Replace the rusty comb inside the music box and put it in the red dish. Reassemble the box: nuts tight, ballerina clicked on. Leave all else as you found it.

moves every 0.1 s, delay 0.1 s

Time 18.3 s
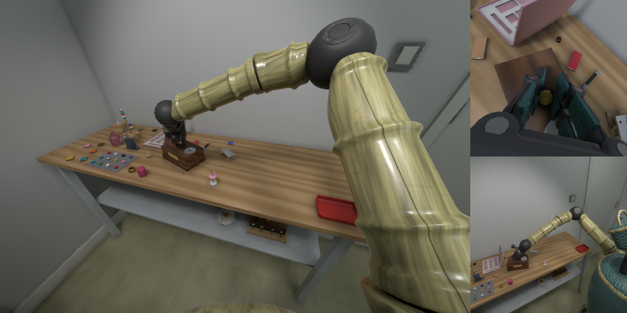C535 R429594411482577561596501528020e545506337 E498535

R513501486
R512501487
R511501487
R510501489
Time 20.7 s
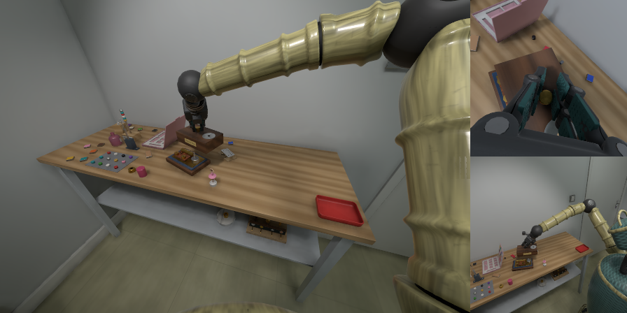C535 R456572406482577561596501528020e572495327 E498535

R507509501
R501503500
hold
hold
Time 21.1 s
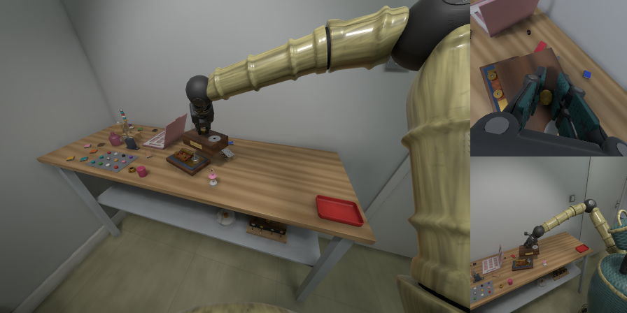C535 R459575406482578560596500528020e577496327 E498535

R507493496
R516489492
R529496487
R538510483
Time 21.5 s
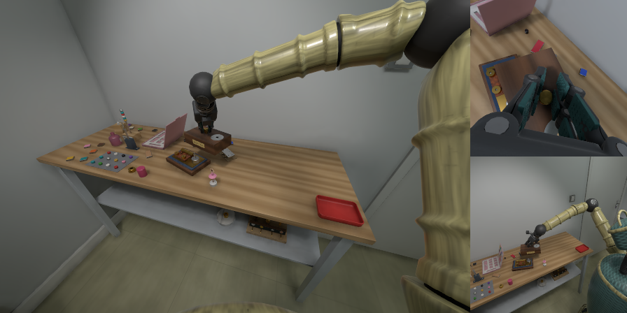C535 R464572404482578561596500527020e580495325 E498535

R543516482
R544516481
R544515480
R544516481
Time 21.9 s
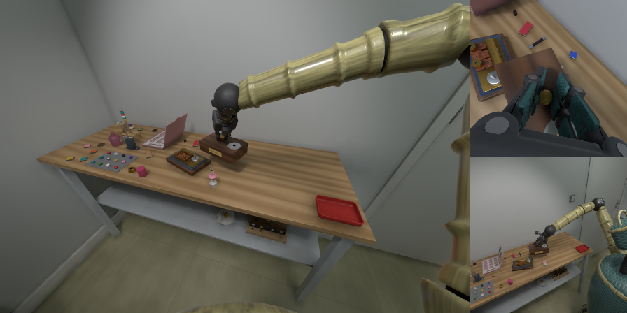C535 R483579396482577561596500528020e597496319 E498535

R543515481
R543516481
R544516481
R543516481e541518480
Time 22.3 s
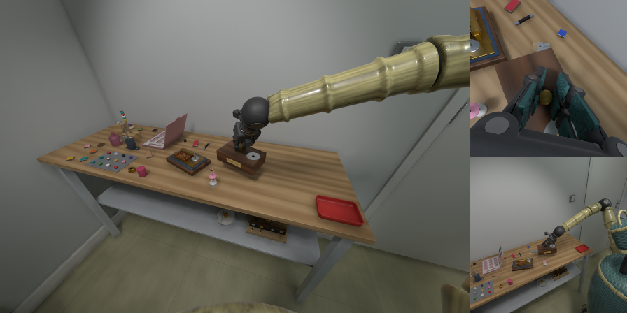C535 R502586387482577561596500528020e616500310 E498535

R536519484
R526522489
R513522494
R504518498
